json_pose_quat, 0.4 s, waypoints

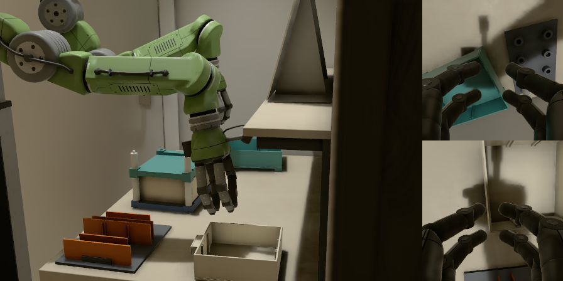R 599 -171 87, 22 -12 -97, -3 -99 12, 14, tips 18 -15 147, 18 15 147, -18 15 146, -18 -15 147. L 466 310 147, 3 7 -100, -93 37 0, 27, tips 19 22 146, 18 -21 146, -18 -21 146, -18 21 146. Base. Camera 795 -1053 447, -23 94 -25, 97 23 -2
{"right": {"position": [0.599, -0.171, 0.087], "rotation": [0.062, 0.992, -0.006, 0.113], "gripper": 0.014, "thumb": [0.018, -0.015, 0.147], "index": [0.018, 0.015, 0.147], "middle": [-0.018, 0.015, 0.146], "ring": [-0.018, -0.015, 0.147]}, "left": {"position": [0.466, 0.310, 0.147], "rotation": [0.033, -0.563, 0.826, 0.023], "gripper": 0.027, "thumb": [0.019, 0.022, 0.146], "index": [0.018, -0.021, 0.146], "middle": [-0.018, -0.021, 0.146], "ring": [-0.018, 0.021, 0.146]}, "base": [0.000, 0.000, 0.000]}

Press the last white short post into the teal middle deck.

{"right": {"position": [0.626, -0.170, 0.077], "rotation": [0.065, 0.991, 0.007, 0.120], "gripper": 0.015, "index": [0.018, 0.016, 0.147], "middle": [-0.018, 0.015, 0.147], "ring": [-0.018, -0.016, 0.147]}, "left": {"position": [0.443, 0.404, 0.116], "rotation": [0.060, -0.561, 0.825, 0.040], "thumb": [0.019, 0.021, 0.146], "index": [0.018, -0.022, 0.146], "ring": [-0.018, 0.020, 0.146]}}
